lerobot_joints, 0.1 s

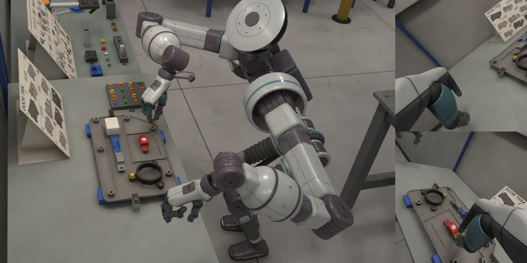R joints 126 26 -75 129 66 -87 66, 556 118 149, -1 -1 -100, 82 57 -1, 1, tips 21 43 153, 24 73 156, 9 55 79. L joints -6 72 74 110 86 -86 2, 518 665 194, 1 -1 -100, -100 2 -1, 29, tips 22 -24 153, 22 -93 155, 9 -54 92. Torso joints 280. Base. Camera 717 1616 1348, -17 -75 -64, -98 14 10
{"right_j1.pos": 126.4, "right_j2.pos": 26.2, "right_j3.pos": -75.0, "right_j4.pos": 128.9, "right_j5.pos": 66.3, "right_j6.pos": -87.3, "right_j7.pos": 66.2, "right_grip.pos": 1, "right_thumb_x.pos": 21.2, "right_thumb_y.pos": 42.8, "right_thumb_z.pos": 153.4, "right_index_x.pos": 24.4, "right_index_y.pos": 73.0, "right_index_z.pos": 155.6, "right_middle_x.pos": 8.8, "right_middle_y.pos": 55.5, "right_middle_z.pos": 79.0, "left_j1.pos": -6.2, "left_j2.pos": 72.0, "left_j3.pos": 74.5, "left_j4.pos": 110.3, "left_j5.pos": 86.3, "left_j6.pos": -85.6, "left_j7.pos": 2.0, "left_grip.pos": 24, "left_thumb_x.pos": 21.6, "left_thumb_y.pos": -24.0, "left_thumb_z.pos": 153.1, "left_index_x.pos": 21.6, "left_index_y.pos": -92.5, "left_index_z.pos": 154.8, "left_middle_x.pos": 8.8, "left_middle_y.pos": -54.2, "left_middle_z.pos": 92.4, "t1.pos": 280.0, "forward.pos": 0.0, "left.pos": 0.0, "turn_left.pos": 0.0}

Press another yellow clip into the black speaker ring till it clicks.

{"right_j1.pos": 127.0, "right_j2.pos": 18.9, "right_j3.pos": -76.3, "right_j4.pos": 124.7, "right_j5.pos": 64.2, "right_j6.pos": -88.2, "right_j7.pos": 69.0, "right_grip.pos": 0, "right_thumb_x.pos": 22.1, "right_thumb_y.pos": 51.1, "right_thumb_z.pos": 150.6, "right_index_x.pos": 25.8, "right_index_y.pos": 64.3, "right_index_z.pos": 152.4, "right_middle_x.pos": 8.8, "right_middle_y.pos": 55.5, "right_middle_z.pos": 78.9, "left_j1.pos": -6.2, "left_j2.pos": 72.0, "left_j3.pos": 74.5, "left_j4.pos": 110.2, "left_j5.pos": 86.4, "left_j6.pos": -85.5, "left_j7.pos": 2.0, "left_grip.pos": 24, "left_thumb_x.pos": 21.3, "left_thumb_y.pos": -23.7, "left_thumb_z.pos": 153.1, "left_index_x.pos": 21.6, "left_index_y.pos": -92.1, "left_index_z.pos": 154.1, "left_middle_x.pos": 8.8, "left_middle_y.pos": -54.3, "left_middle_z.pos": 92.6, "t1.pos": 279.9, "forward.pos": 0.0, "left.pos": 0.1, "turn_left.pos": 0.0}
